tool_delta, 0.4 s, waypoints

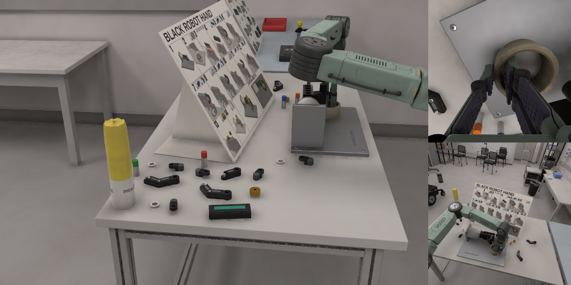R 375 557 1487, 1 100 0, -49 0 -87, 15. Base. Camera 609, -1 43 90, 100 2 0

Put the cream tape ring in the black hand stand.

R479508504500500500486 B500500500
